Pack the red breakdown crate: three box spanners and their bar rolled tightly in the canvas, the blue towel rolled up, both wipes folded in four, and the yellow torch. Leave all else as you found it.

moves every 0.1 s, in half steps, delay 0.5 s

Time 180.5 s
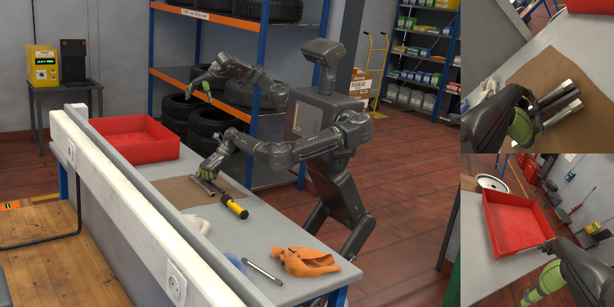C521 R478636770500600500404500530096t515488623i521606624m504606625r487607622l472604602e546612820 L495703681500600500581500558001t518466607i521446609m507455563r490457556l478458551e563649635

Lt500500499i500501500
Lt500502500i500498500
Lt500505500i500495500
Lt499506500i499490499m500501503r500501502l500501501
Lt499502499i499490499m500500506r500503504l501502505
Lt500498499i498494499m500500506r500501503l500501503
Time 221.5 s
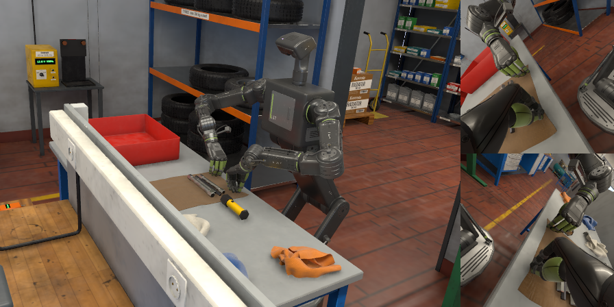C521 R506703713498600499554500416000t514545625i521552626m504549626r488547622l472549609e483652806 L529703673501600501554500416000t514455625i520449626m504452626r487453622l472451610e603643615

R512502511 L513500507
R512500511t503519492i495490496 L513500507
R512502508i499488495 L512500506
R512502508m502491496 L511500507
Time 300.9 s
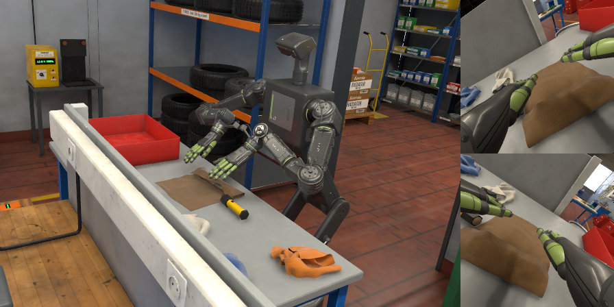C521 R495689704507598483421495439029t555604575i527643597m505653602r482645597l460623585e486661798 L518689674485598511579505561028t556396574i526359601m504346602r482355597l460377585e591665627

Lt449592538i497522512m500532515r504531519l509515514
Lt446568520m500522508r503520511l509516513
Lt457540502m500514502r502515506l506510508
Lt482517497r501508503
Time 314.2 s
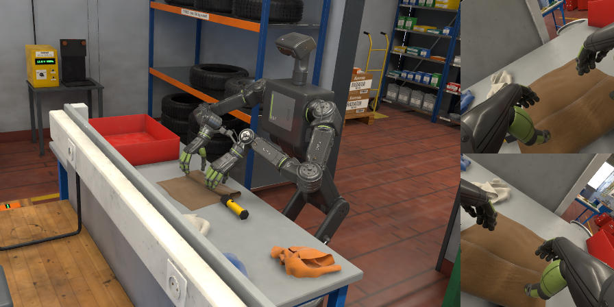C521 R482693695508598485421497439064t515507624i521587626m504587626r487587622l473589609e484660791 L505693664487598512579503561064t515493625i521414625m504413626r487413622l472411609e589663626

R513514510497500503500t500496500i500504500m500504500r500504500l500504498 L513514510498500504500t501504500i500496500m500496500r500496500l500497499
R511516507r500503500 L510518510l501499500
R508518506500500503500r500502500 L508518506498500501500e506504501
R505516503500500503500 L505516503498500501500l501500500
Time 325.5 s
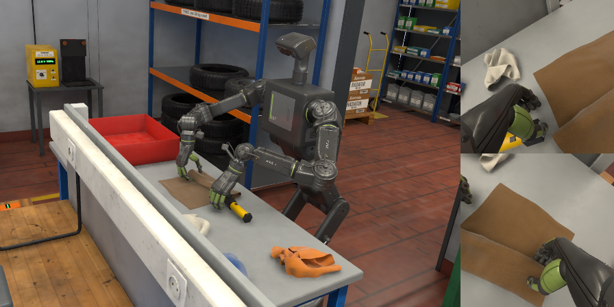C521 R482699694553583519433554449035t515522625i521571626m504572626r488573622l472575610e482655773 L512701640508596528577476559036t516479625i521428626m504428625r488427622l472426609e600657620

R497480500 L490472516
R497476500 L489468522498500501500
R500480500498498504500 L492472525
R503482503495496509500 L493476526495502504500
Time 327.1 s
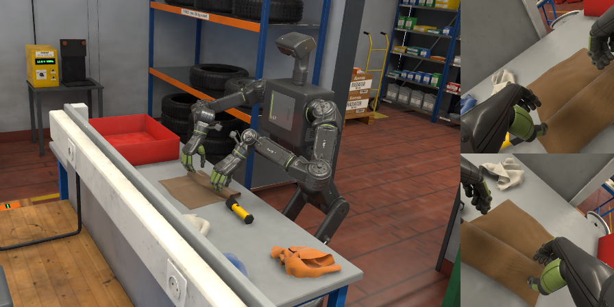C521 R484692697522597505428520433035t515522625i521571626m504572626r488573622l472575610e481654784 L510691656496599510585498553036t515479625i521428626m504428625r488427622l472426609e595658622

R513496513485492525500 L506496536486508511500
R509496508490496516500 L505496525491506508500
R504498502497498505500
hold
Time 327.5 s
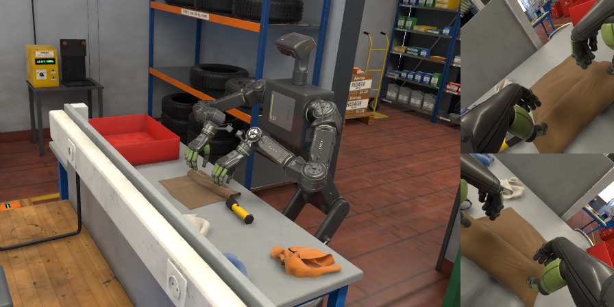C521 R486691699501600493432496427035t515522625i521571626m504572626r488573622l472575610e482656792 L511690664488599499588512546036t515479625i521428626m504428625r488427622l472426609e593660623

hold
hold
hold
Lt505498500i501496500m500499501
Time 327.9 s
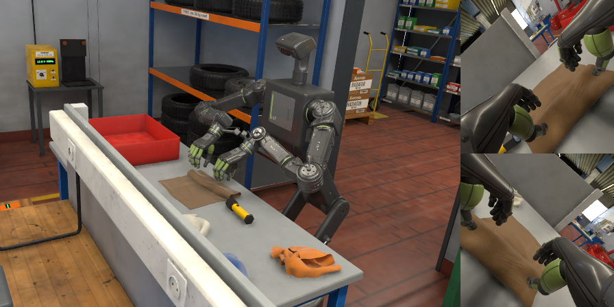C521 R488690701487598484438479425035t515522625i521571626m504572626r488573622l472575610e484658799 L512689670480598491589521540036t515479625i521428626m504428625r488427622l472426609e590663626

Lt529483497i501482500m500486503r499495501l500499500
Lt549463485i503455491m500461502r498475501l497491499
Lt548445468i505440477m500441492r497454495l494479495
Lt521437456i504451475m501439479r496441481l490463486
Lt494448461i503472480m501461480r497453476l491465482
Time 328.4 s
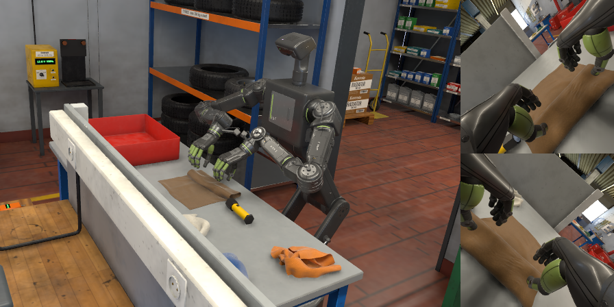C521 R487690701487598484438479424035t515522625i521571626m504572626r488573622l472575610e484658799 L511689670481598491589521540036t515479625i521428626m504428625r488427622l472426609e590663626

Lt485468476i501488489r498474481
Lt490488491m500490490r499490490l498490491
Lt494497499m500493493r499496495l499494494
Rt504502500i500505500m500501500 Ll499495494
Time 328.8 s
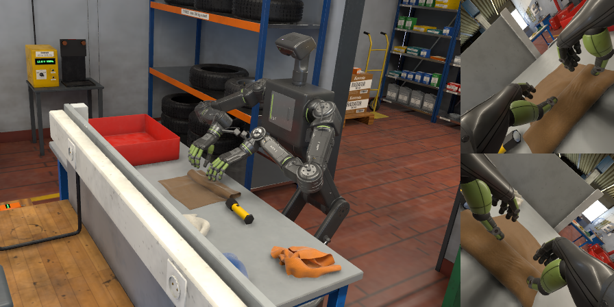C521 R487690701487598484438479424035t515522625i521571626m504572626r488573622l472575610e484658799 L511689670481598491589521540044t562448613i523387619m504392628r486404623l470417608e590663626

Rt528514498i501518500m500512502r500505501 Lr500499499
Rt548535486i503545491m500535503r498524501l497510499
Rt548554469i505560478m500563490r497547494l493525494
Rt523563456i505549475m501561481r496559481l490538484
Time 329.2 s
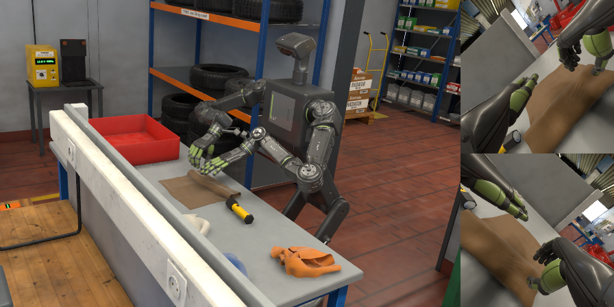C521 R487690701487598484438479424035t515522625i521571626m504572626r488573622l472575610e484658799 L511689670481598491589521540028t558397574i526357598m504350605r483357599l461382590e590663626

Rt496553460i503525483m501545475r497547476l491536479
Ri501509492l495521485
Rt492512490i501506494m500511490r499510491l498509492
Rt493504499m500504496r499505495l499505495
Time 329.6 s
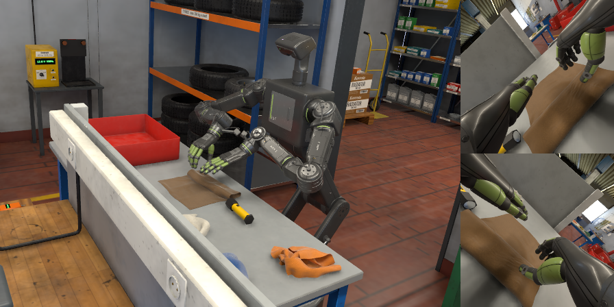C521 R487690701487598484438479424042t552541620i522602623m503594629r487586624l471580609e484658799 L511689670481598491589521540030t555396575i526357598m504347602r482355597l460377585e590663626

R511514504494500505500t496501501i500503496m500502498l499504496 L508514506497500505500
R525544508483500514500t496501501r500501499e528534529 L520544518491502520500
R534562511477500519500t498501500l500501498e543550540 L529564526487502529500
R536564512475500520500l500501498e550554539 L531564529487504529500
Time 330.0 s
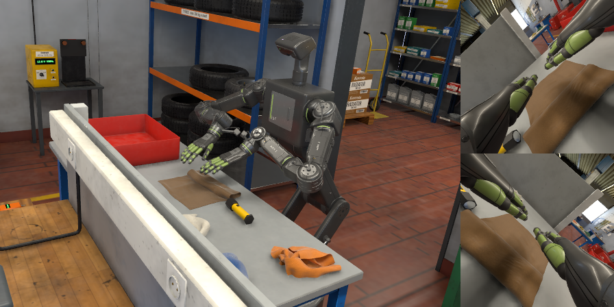C521 R487690701487598484438479424029t563600576i526639602m504649606r483640602l461618591e484658799 L511689670481598491589521540030t555396575i526357598m504347602r482355598l460377585e590663626

R530560512478500518500e548546533 L526558525490504526500
R525554508481500515500t501500500l500501498e544538526 L521554519492502522500
R521546506484500513500e536530519 L517546515493500516500
R514536504489500509500 L513536510494500512500
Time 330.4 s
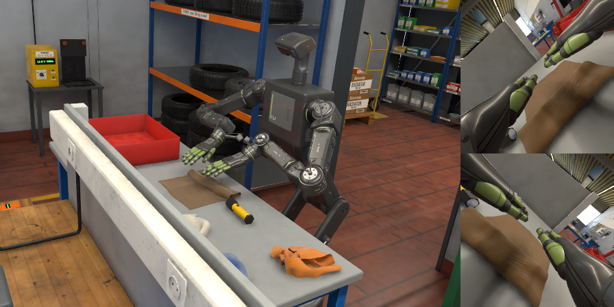C521 R490696701480595476440469427030t556604575i527643597m504653602r482645597l460623585e487662802 L513696672471595487587531538030t555396575i526357597m504347602r482355598l460377585e593666627

R507526505492500506500 L508526506498502510500
R503520503t499501500 L504520502
R500516500t498501500l499502498 L503518500498500501500
R499514498498500501500t499500500 L499514498
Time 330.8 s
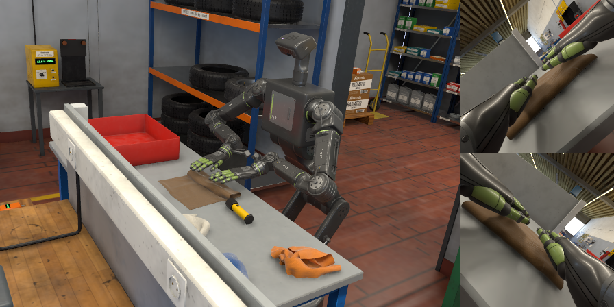C521 R496709703469587462444451433030t556604575i527644597m504653602r483645598l461622587e498672809 L518708677455587481580549534030t555396575i526357597m504347602r482355598l460377585e603675631

R499512498t501500500l499502497 L497512500
R499510498t501500500l500502498 L496510498
R499506498t500501500 L499506498
Rl500499500
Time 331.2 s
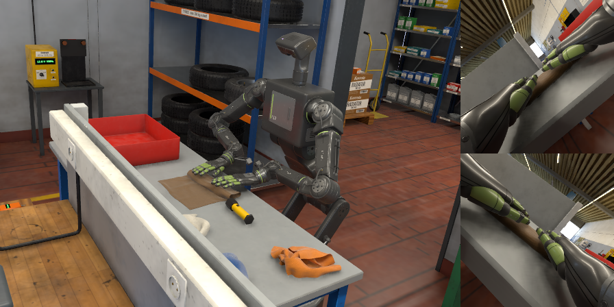C521 R497714704466584458446446435030t557603575i527644597m504653602r483645598l461621588e502676811 L519714678450584480578554532030t555396575i526357597m504347602r482355598l460377585e607678634

Rl500499501
hold
Rt501499500
R500500500 L500500500
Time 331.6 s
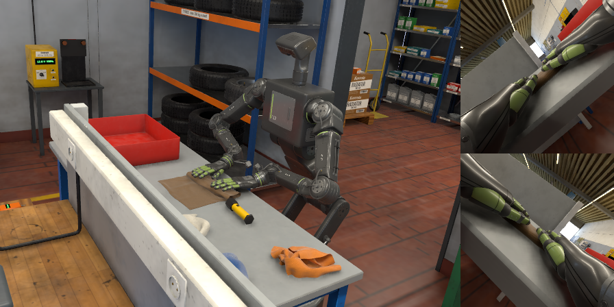C521 R497718703466584458447445435030t557603574i527644597m504653602r483645598l460624585e503677811 L518717678450584479578554532030t555396575i526357597m504347602r482355598l460377585e607679635

R499502498t500500501 L496502498
R497502497 L495504497e492496496
R495502497t499501500 L493502495
R495502497 L493502495
R493502495 L492502494i501500500
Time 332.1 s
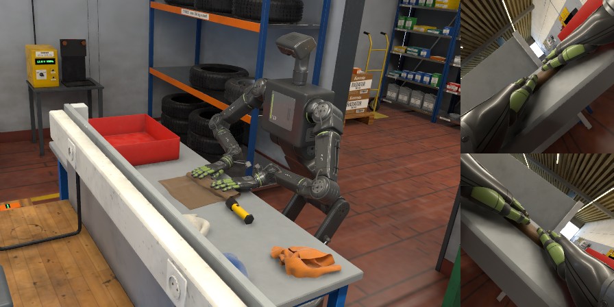C521 R497718703466584458447445435029t556604574i527644597m504653602r483645598l460623585e503677811 L518717677450584479578554532030t555396575i526357597m504347602r482355598l460377585e607679635

R492502496t501499500 L489502493
R491500495 L488502492l500500501
R491500495t500499501 L488500492
R489500493 L487500490
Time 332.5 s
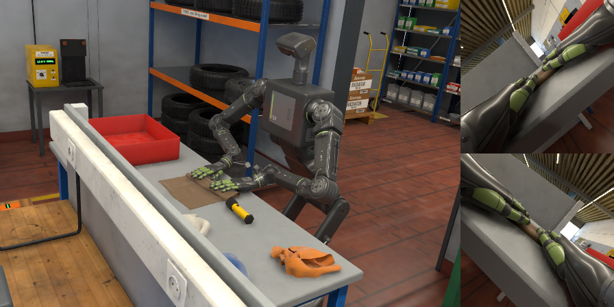C521 R496719702466584458447445435030t556604575i527644597m504653602r483645598l460623585e503677811 L517718677450584479578554532030t555396575i526356597m504347602r482355598l460377585e606678634

R489502493 L485502491500500500500
R489502493t499500502 L484502490
R489500493 L484502490
R489500493 L485500491
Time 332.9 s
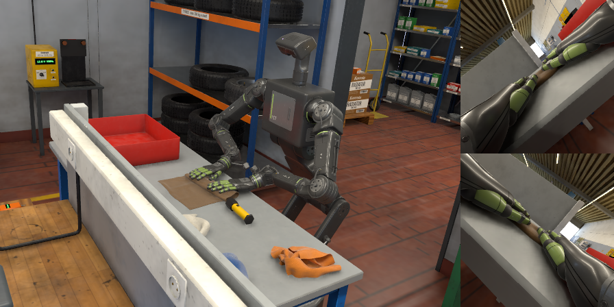C521 R494719701466584457447445436029t556604573i527644597m504653602r483645598l460623585e503677810 L515718675450584479578554532030t556396574i527356597m504347602r482355598l460377584e605678634

R489502493 L485500491t500500501i499500500l500500499
R489502493t500499502 L484502490
R489500493e490496490 L486502489l500500499
R488502492 L487502490e486494496
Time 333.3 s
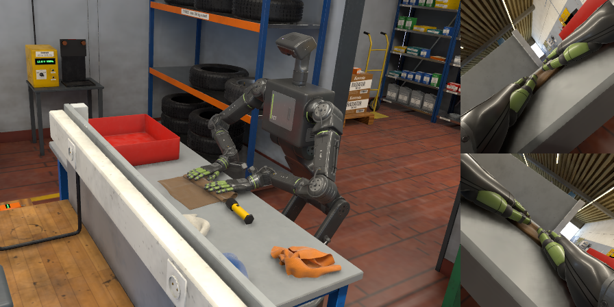C521 R492719700466584457447445436029t556604574i527644597m504653602r483645598l460623585e502677809 L512718673449584479577555532030t555396574i527356597m504347602r482355598l460377585e604677634

R488502492 L486502489t500501501l500500501
R489502493 L484502490
R489502493t501499501 L485502491t499501502
R489502493t501499501 L485502491
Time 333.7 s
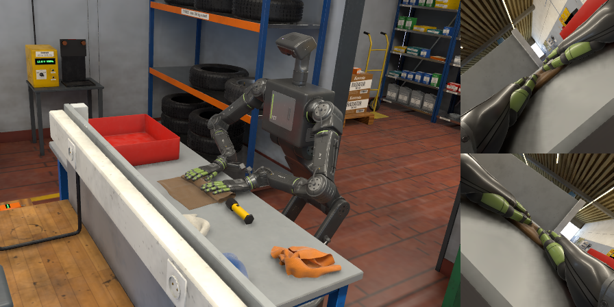C521 R489719698466584457447445436029t556604574i527644597m504653602r483645598l460623585e501677808 L508718671449584479577555532030t556396574i527356597m504347602r482355598l460377585e603677633

R491502495 L488502492
Lt498500502
Ll500500499
Rt500499501
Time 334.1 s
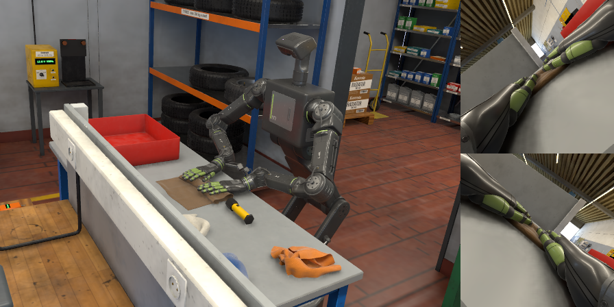C521 R487719697466583457447445436030t556604575i527644597m504653602r483645598l460623585e500676806 L506718669449583479577555532030t556396573i526356597m504347602r482355598l460377584e601676632

Rt499499501 Lt497500502
Lt499501502
Ll500500501
R500496500503500500500 L500496497500498497500t499501502
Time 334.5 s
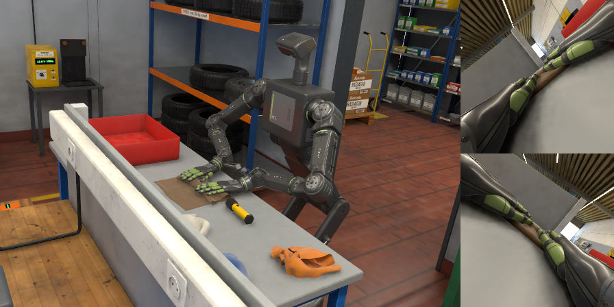C521 R485719696466584457447445436030t556604575i527644597m504653602r483645598l460623585e499676805 L503718668449583479577555531030t557396574i526356597m504347602r482355598l460377585e600675632

R500480500504500499500t500500501 L497482497501498494500
R499466498505500496500 L497468497502500493500t498500502l500500499
R497460497505502493500t500501500 L497460497505500493500l500499498
R496458498508504491500t500501499 L497458497508498491500t500499499e483476485
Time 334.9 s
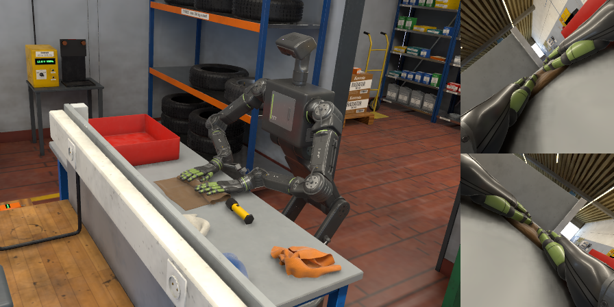C521 R485719696466584457447445436030t555604574i527644597m504653602r483645598l460623585e499676805 L503718668449583479577555531030t556396574i526356597m504347602r482355598l460377584e600675632

R494458499510506487500 L497458497510496487500t501500499l500499499
R492458499509506482500t501500499e470468483 L495458494513494484500t502500498l500499498
R490458498511508478500 L495458491517492483500
R490460498513512474500 L495458491520492481500t500500499
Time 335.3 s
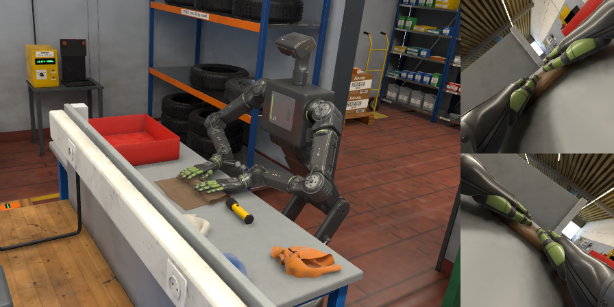C521 R485716695467585459446447434030t555603575i527644597m504653602r483645598l460623585e497674805 L503715667452585480579552532031t555397576i526356597m504347602r482355598l460377585e599674631

R489458496513512471500t499500500 L495458491522492480500
R489458499511512473500 L497458493522492480500
R487458500511512473500 L497460493521492478500
R489460499513512471500 L495460491521492478500
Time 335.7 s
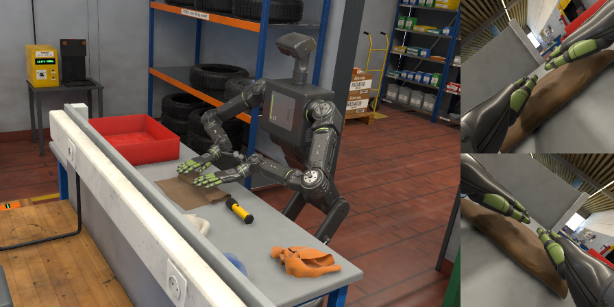C521 R484708695473590465439456434029t556604574i527644597m504653602r483645598l460623585e492669802 L502707667458590485582544537030t555396575i526356597m504347602r482355598l460378586e595669628

R487460497513512471500 L495458491522490480500e474466490
R492466499511510478500 L497466493519492482500
R496482501507506489500 L500482497
R501494502
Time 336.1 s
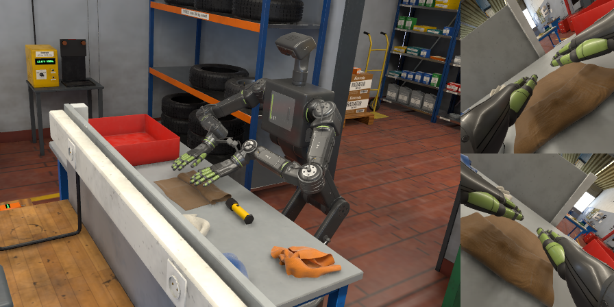C521 R481699695491597476426477437029t555604574i527644597m504653602r483645598l460623585e486663797 L501698665475597499584523549030t555397574i526356597m504347602r482355598l461379588e590663625

L503498500
hold
Lt502501501i500501502
Lt517516510i499509509m500505505r500502502
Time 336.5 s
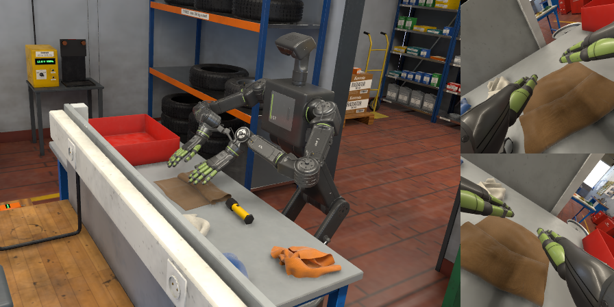C521 R479691695508598485418498443029t555604574i527644597m504653602r483645598l460623585e482657791 L500690663489599513583501556030t555397574i526356597m504347602r482355598l461379588e585657624

Lt522544528i497518517m500517514r502509509l501499499
Lt504573543i495532523m500533520r503518515l505506506
Lt462591542i496524517m499535516r504524517l508511511
Lt441578525m499529510r503527515l509512511
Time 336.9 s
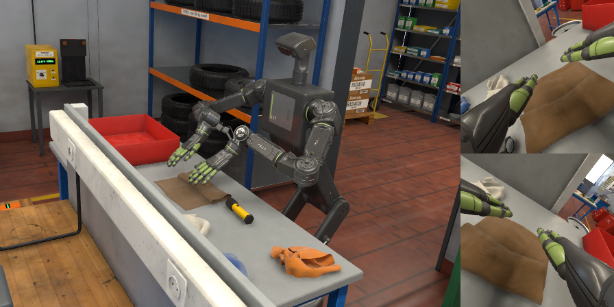C521 R479690695510599486418500443029t555604574i527644597m504653602r483645598l460623585e482656790 L500689663490599514582500557030t555397574i526356597m504347602r482355598l461379588e585656624

Lt455547507i499510505m500517504r502520509
Lt474522497r501513505l503506504
Lt490508497l502503502
Rt501500500i500500501 Lt494504499l501501501
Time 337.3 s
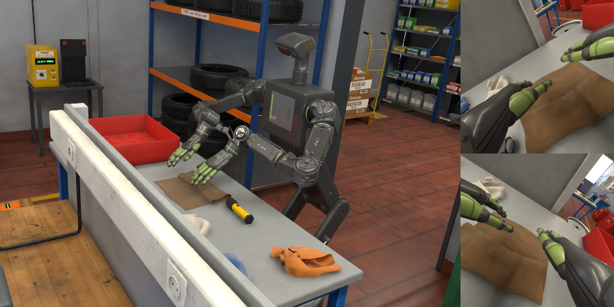C521 R479690695510599486418500443029t555604574i527644597m504653602r483645598l460623585e482656790 L500689663490599514582500557043t575421590i525368609m504357611r483360603l461379588e585656624

Rt511493504i499495505m500498502
Rt523468520i497484516m500488511r501494506l501499502 Lt499501500
Rt514438538i496474521m500474517r503482515l504494507
Rt481414546i496468521m500466518r504477518l508488513
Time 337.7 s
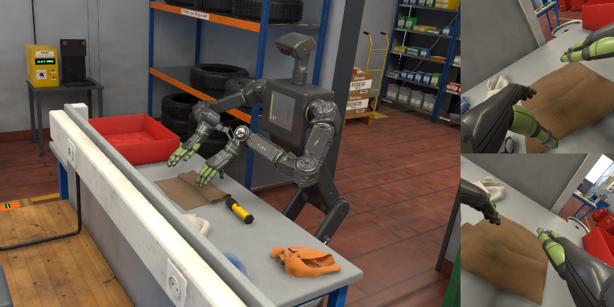C521 R479690695509599486418500443029t555604574i527644597m504653602r483645598l460623585e482656790 L500690663490599514583500556096t521509624i521393623m504393625r487391621l471394601e585656624

Rt443412532m500467513r503478514l509486513
Rt445439514i498488506m500478507r502477511l507491508
Rt468472501i499495502m500488503
Rt489488497l502495503
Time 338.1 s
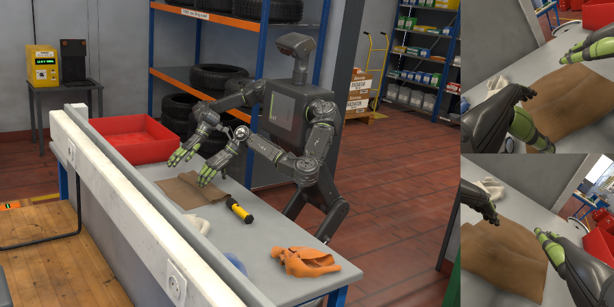C521 R479690695509599486418500443033t566596579i526638603m504650605r483644599l460623585e482656790 L500690663490599514582500557096t516513623i521394624m504394625r487393622l472396602e585656624

Rt494495498
hold
hold
hold
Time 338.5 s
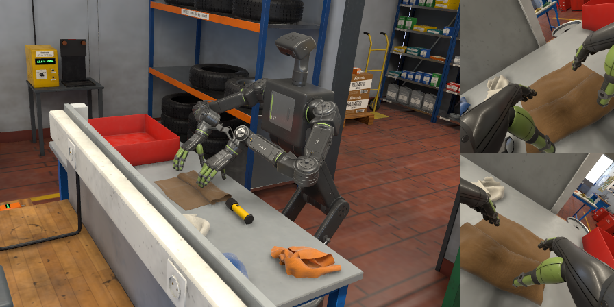C521 R479690695509599486418500443095t530500626i522608623m504611625r487616618l470609599e482656790 L500690663490599514582500557096t515512623i521394624m504394625r487393622l472395602e585656624

hold
hold
R503500500 L501500502
R503514500498498501500 L504512502
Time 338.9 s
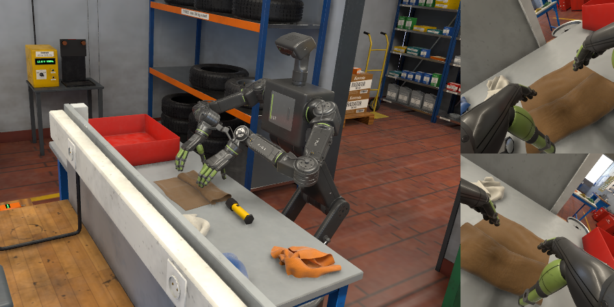C521 R479690695509599486418500443096t517488623i521605624m504607625r487607622l472602604e482656790 L500690663490599514582500557096t515512623i521394624m504394625r487393622l472395602e585656624

R504526499e505508506 L507526502500498503500
R504530499498498501500e505508506 L508530501
R504526499 L507528502497498503500
R504524502500498503500 L504524502
R503520500 L503520503
R501518502498500501500 L503518500
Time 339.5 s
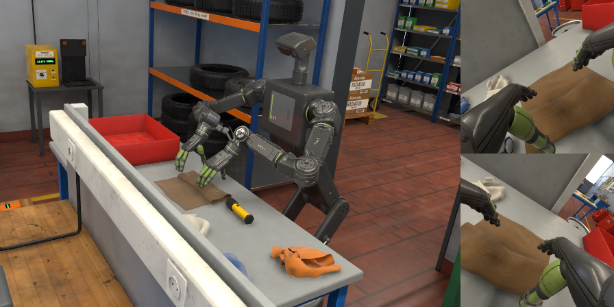C521 R479692695509598485418499443096t515488623i521605624m504607625r487607622l472601604e482657791 L500691663490599514583500556096t515512623i521394624m504394625r487393622l472395602e585657624

R501516502 L503516500501498502500
R501516502 L502514499
R503514500t500502501i500498501m500497500r500498500l500501499 L501514502498500501500t500499500i500503501r500503500l500502501
R503508500 L503508503t500494502i500505502m500502500
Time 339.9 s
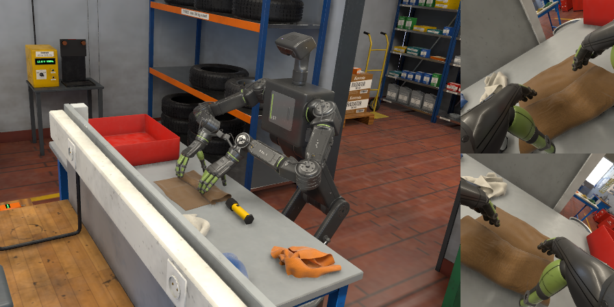C521 R479698694508598485419498442096t515488623i521605624m504607625r487607622l472601604e484659792 L501697663488599512582502558096t515512623i521394624m504394625r487393622l472395602e588660625

R504500502498500501500t500504501i500496501m500496500r500496500l499500500 Lt500496501i500504501m500505500r500504500l500503502
Ri500497501l499501499 L504498502t500495502i500506501m500503500r500508500l500506503
R504498502t500504501i500496501m500496500r500496500l499500500 L504498502i500502500m500504500r500504500l500501501
R504498502t500506501i500497501m500499500r500493500l500498501 L505498503t499495501i500496499m499500500r500503500l500502501
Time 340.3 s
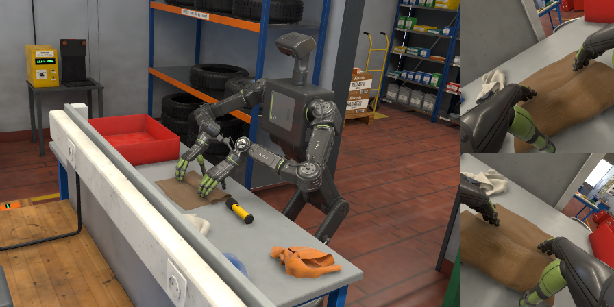C521 R479702695508598484419497442096t515488623i521605624m504607625r487607622l472602604e485661793 L502701663488598513581503558096t515512623i521394624m504394625r487393622l472395602e589662625

R505498503t500513502i500493501m500497500 Lt500490502i500497499m500502500
Rt500519502i500491501m500496500 L504498502t500484502i500502500m500503500
R503498503t500517502i500491501r500498500l499500500 L504498502t500484501i500506501m500504500r500501500l501501501
R503498503500500503500t500513500i500494500m500496500r500498500l500499500 L504498502498500501500t500488500i500506501m500504500r500502500l501502501
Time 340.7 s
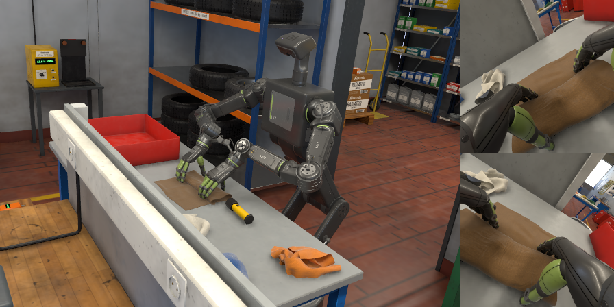C521 R480703695508598484419497442096t516491624i521602625m504603625r487603622l472599605e485662793 L502703663487598512581503558093t516508624i521402627m504397625r487398622l472399604e589663626

R504500502t500509499i500495500m500496500r500497500l500499501 L504500502t500492499i500505501m500503500r500503500
R504502502i500495500 L504500502t500493499i500505500m500503500r500504500l500503501
Rt500508499i500493500m500496500r500496500l500499500 Lt500493499i500505500m500504500r500504500
R503500503t500510499i500491500m500495500r500495500l500497501 L501500502t500493499i500506500m500505500r500504500l500503501
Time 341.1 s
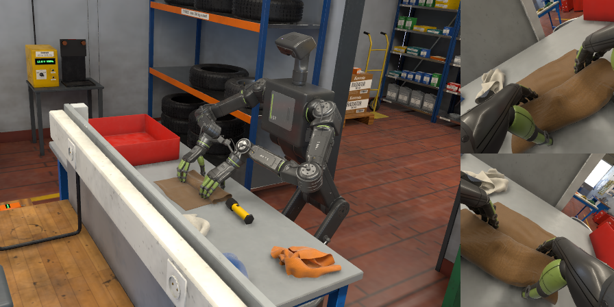C521 R480703695508598484419497442080t516502626i521595627m504599625r487596622l473596607e485662793 L502703664487598512581503558083t515498626i521402626m504399625r487401622l472401605e589663626

Rt500511499i500490500m500495500r500494500l500496502 Lt500492499i500507500m500505500r500504500l499501501
Rt500510499i500490500m500494500r500494500l500495501 L504498502500500503500t500491499i500507500m500506500r500505500l499501500
R504500502498500501500t500506499i500491499m500495500r500493500l500493501 Lt500490498i499507499m500506500r500505500l499501501
Rt500503499m500495500r500493500l500493500 Lt500489498i499508499m500508500r500507500l500505501
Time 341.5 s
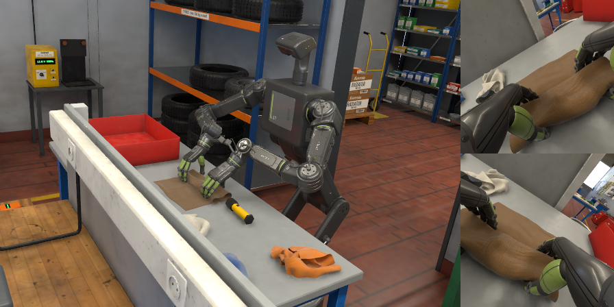C521 R481703695507598484419496442068t516510626i521592626m504594625r487594622l473594608e486662793 L503702664487598511581504558069t515488626i521407627m504403625r487404621l473403606e590663626

Rm500496500r500494500l499497499 Li500508499m500508500r500508500l500507501
Rt499497500i499500500m500498500r500498500l500499499 L501498502t500495499m500508499r500509500l500508500
R501500502t499494500i500502500r500501500l500503499 Lt500499500r500507500l500504500
Rt499492500i500503500r500503500l500504500 Lt499502500i500501500m500503500r500503500l500502500
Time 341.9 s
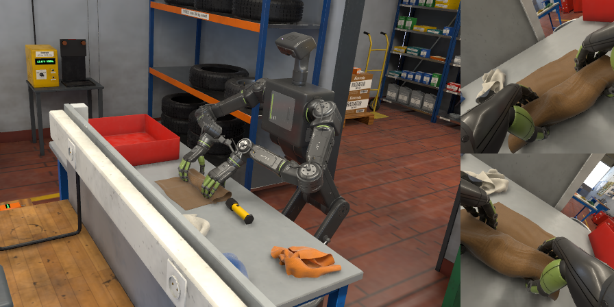C521 R481703696507598484419496442056t516516625i521586626m504589625r487588622l473590609e486662794 L503702664486598511581505558061t516485625i521411627m504407625r488409621l472409608e590663626

Rt499493500i500503500r500503500 L504500502t499507501i500498500m500500501r500499500l500498500
Rt499494500i500502500 Lt499511501i500497500m500499501r500497500l500496500
Rt499495500 Lt499510500i500497500m500498500r500497500
Rt499495500 L501498502t500507500r500498500
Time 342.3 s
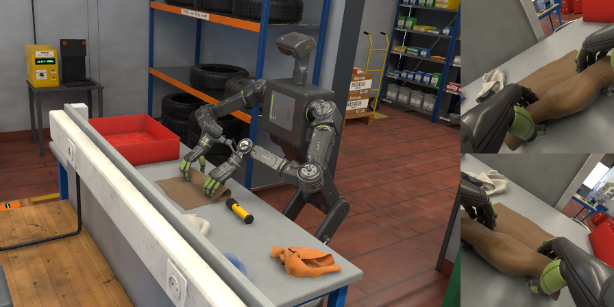C521 R481703696506598483419495442049t516518624i521580625m505584625r488581622l473582610e486662794 L503702665486598511581505558045t516478624i521419626m504416625r488417621l472416609e590663626

Lt500505500
Rt500497500
Rt500501500i500498500m499498500r500499500l500499500 Lt500499500i500501500m500502500r500502500l500502500
Rt500506500i500497500r500495500l500495500 Lt500494500i500502500r500506500l500506500
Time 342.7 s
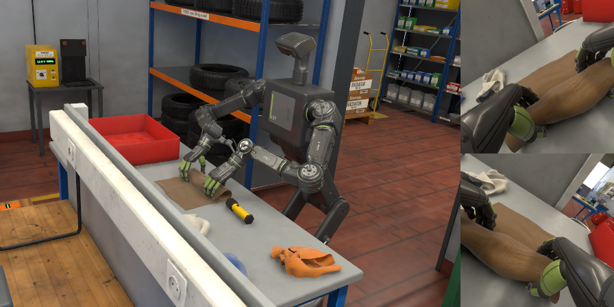C521 R481703696506598483419495442057t515512624i521584625m505584625r487584622l472586610e486662794 L503703665486598511581505558052t515484625i521418626m504417626r488417622l472416609e591663626

R500498500t501513500i500494500m500497500 L500498500t501486499i500506500m500503500
R500498500502500499500t501521498i500490499m500495499r500495500l500496500 L499498498502500499500t501479497i500510499m500505499
R499498498t501521497i500489499m500493499r500496500l500496500 L499496498t501480496i500511498m500507499r500505500l500503500
R499496498502500499500t501516497i500490499m500492499r500494500l500494500 L499496498500500497500i500510498m500508499r500507500l500506500
R499498498500500497500t500509498i500491499r500494500 L499498498502500496500t500492499i500507499m500506500r500507500
